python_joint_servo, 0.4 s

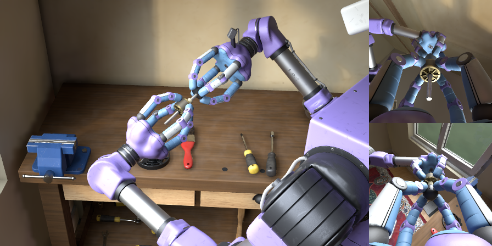R joints 26 18 102 127 -117 112, 579 -110 331, 8 93 -36, 80 -28 -53, 26, tips 0 -23 177, 23 -1 178, 1 23 177, -22 0 177. L joints 23 -6 75 141 -111 -112, 586 -47 307, -10 -93 35, 90 -24 -36, 37, tips 0 28 177, 29 1 177, 0 -28 177, -28 0 177. Camera -190 772 1066, 56 -59 -58, -73 -69 0
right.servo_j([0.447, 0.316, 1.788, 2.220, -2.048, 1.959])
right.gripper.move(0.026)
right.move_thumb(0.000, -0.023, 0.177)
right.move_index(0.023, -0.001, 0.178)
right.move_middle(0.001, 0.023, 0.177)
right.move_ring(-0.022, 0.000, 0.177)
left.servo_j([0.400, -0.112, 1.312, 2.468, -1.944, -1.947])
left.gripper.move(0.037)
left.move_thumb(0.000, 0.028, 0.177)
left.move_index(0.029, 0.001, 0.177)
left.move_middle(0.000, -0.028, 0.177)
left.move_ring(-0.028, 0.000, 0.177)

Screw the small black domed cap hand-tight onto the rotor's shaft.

right.servo_j([0.446, 0.317, 1.789, 2.226, -2.048, 2.743])
right.gripper.move(0.011)
right.move_thumb(0.000, -0.005, 0.166)
right.move_index(-0.006, 0.000, 0.159)
right.move_middle(0.001, -0.005, 0.160)
right.move_ring(0.004, 0.001, 0.160)
left.servo_j([0.389, -0.110, 1.335, 2.447, -1.927, -2.735])
left.gripper.move(0.022)
left.move_thumb(0.002, 0.006, 0.164)
left.move_index(-0.001, 0.004, 0.160)
left.move_middle(0.004, 0.000, 0.160)
left.move_ring(-0.009, 0.001, 0.168)
